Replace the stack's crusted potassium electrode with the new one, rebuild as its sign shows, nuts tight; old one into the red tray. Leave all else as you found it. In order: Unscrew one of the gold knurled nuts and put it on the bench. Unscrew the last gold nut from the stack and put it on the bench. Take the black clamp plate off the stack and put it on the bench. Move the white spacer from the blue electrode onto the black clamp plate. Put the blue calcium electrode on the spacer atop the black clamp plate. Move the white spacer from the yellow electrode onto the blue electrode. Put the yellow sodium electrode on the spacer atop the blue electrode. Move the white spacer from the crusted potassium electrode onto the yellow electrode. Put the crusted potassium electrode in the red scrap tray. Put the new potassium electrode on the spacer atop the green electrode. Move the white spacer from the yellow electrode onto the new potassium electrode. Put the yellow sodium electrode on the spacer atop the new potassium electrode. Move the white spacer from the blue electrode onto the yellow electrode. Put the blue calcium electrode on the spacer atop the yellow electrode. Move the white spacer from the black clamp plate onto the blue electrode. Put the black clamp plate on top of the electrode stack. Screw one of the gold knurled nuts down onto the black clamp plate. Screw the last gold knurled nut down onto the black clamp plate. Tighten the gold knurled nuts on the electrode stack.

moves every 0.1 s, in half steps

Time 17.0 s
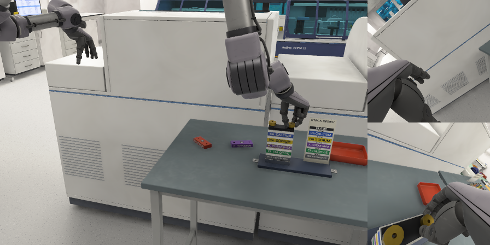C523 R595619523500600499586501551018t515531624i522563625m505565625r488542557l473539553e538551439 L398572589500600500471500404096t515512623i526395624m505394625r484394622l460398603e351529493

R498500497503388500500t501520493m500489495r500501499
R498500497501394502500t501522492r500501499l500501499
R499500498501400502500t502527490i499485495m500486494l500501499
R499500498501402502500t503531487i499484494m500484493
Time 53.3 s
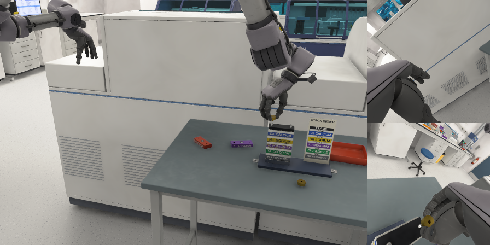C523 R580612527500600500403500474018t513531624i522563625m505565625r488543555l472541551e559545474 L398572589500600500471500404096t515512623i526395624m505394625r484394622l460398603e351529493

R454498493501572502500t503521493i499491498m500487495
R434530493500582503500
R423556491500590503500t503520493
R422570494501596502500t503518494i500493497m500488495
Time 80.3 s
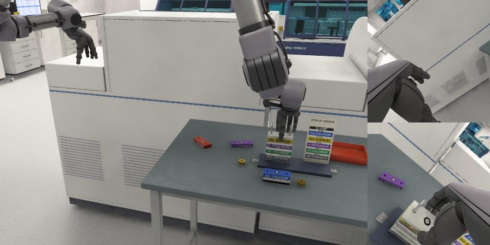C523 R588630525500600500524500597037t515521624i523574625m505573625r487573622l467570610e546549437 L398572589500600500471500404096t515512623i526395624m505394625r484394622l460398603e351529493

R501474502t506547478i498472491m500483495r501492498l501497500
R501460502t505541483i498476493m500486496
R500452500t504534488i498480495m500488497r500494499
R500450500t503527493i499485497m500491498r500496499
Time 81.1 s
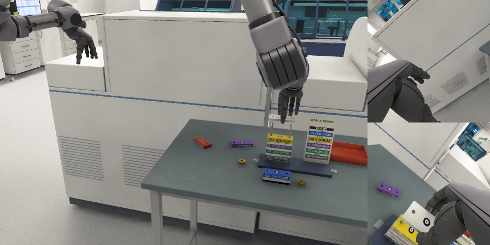C523 R587611524500600500524500597039t515519625i523574625m505573626r487572622l468568610e552543428 L398572589500600500471500404096t515512623i526395624m505394625r484394622l460398603e351529493

R487500453t502521495i499489498m500494498
R481530431t503531491i499484496m500491497r500496499
R476550417t503535488i499482495m500490497r500495499
R477564418t503536488i498480495m500489497l500499500
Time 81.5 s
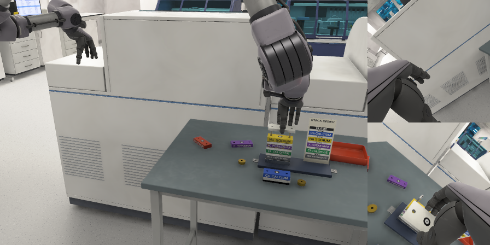C523 R583619509500600500524500597038t516520624i523573625m505573625r487572622l468568610e550539418 L398572589500600500471500404096t515512623i526395624m505394625r484394622l460398603e351529493

R479572429t503535488
R483578444t503534489i498481495
R486580456t503531491i499483496m500490497
R492580471t502527493i499485497m500491498
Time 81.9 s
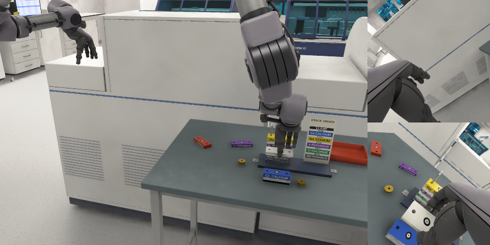C523 R580635498500600500524500597038t515520624i523574625m505573626r487572622l468567610e543540415 L398572589500600500471500404096t515512623i526395624m505394625r484394622l460398603e351529493

R496578483t502524494i499486497m500492498r500496499
R496570491t502521495i499488497
R498558497t501520496i499489498m500493499r500497499
R502540499t501519496
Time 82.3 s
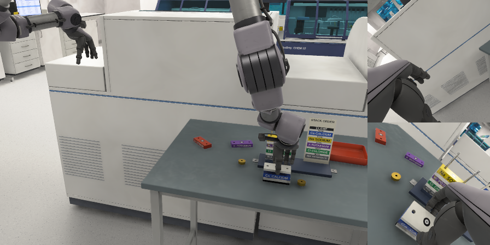C523 R579649496500600500524500597039t515519625i523573625m505573626r487572622l468567610e540545423 L398572589500600500471500404096t515512623i526395624m505394625r484394622l460398603e351529493

R502522499t502523494i499488497m500493498
R500508500
R500502500t502524494
Rt502529492i499485497m500492498r500497499
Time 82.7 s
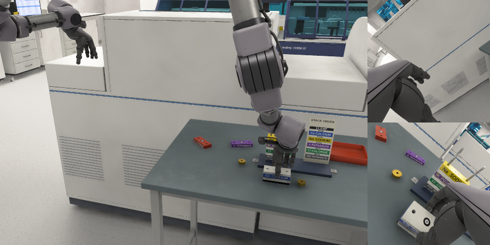C523 R579651496500600500524500597038t515519624i523573625m505573626r487572622l468567610e540546426 L398572589500600500471500404096t515512623i526395624m505394625r484394622l460398603e351529493

Rt503532490i499483496m500490497r500496499
Rt502525494i499487498m500493498r500497499
R500500500t501508499i500496499m500497499r500499500
Rt500499500i500500499m500501500r500501500
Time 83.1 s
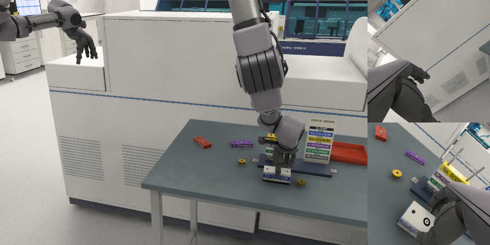C523 R579651496500600500524500597040t516519625i523574625m505573626r487572622l468567610e540546426 L398572589500600500471500404096t515512623i526395624m505394625r484394622l460398603e351529493

Rt500499500i500501500l500501500
R500498500i500501500m500501500r500501500l500502500
R500486500t500499500i500501500m500501500r500501500
R500470500t500498500i500503500m500503500r500503500l499504500
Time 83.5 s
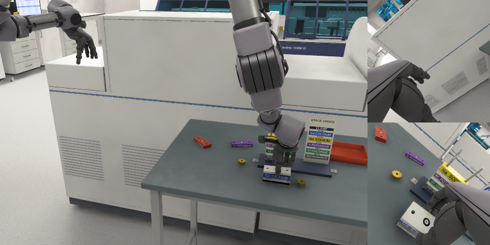C523 R579649496500600500524500597043t515517625i523576625m505575626r487574622l467569610e540546425 L398572589500600500471500404096t515512623i526395624m505394625r484394622l460398603e351529493

R501450502t500495500i500505500m500506500r499506500l499507500
R501436504t500497500m500504500l498509500
R503428508t500499500i500501500l498508500
R504424517
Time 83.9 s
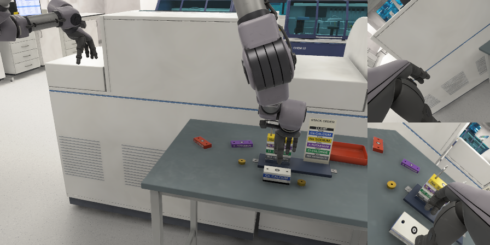C523 R580635497500600500524500597051t515514625i523580625m505579626r486579622l465579610e542541417 L398572589500600500471500404096t515512623i526395624m505394625r484394622l460398603e351529493

R509422530
R512422545
R517426559
R521430571
